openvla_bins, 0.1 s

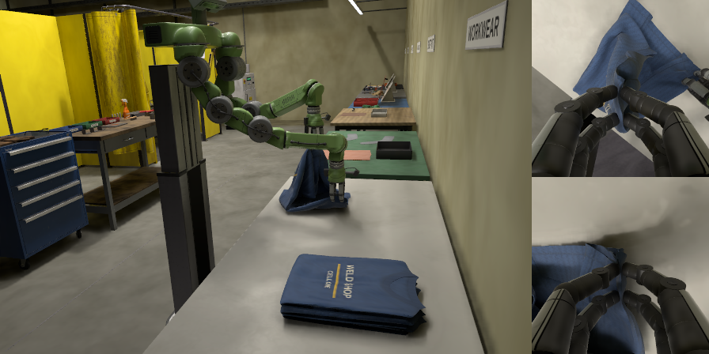R 305 88 1701, 11 89 45, -27 46 -85, 0, tips 18 -7 147, 18 8 148, -18 9 147, -18 -7 148. L 221 -143 1833, 5 96 28, 46 23 -86, 0, tips 17 6 148, 18 -10 149, -18 -7 148, -18 10 148. Base. Camera 1448, -5 -96 -28

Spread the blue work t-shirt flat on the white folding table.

128 127 128 128 128 128 0 128 128 128 128 128 128 128 128 128 128 128 128 128 128 128 128 128 128 0 128 128 128 128 128 128 128 128 128 128 128 128 128 128 128
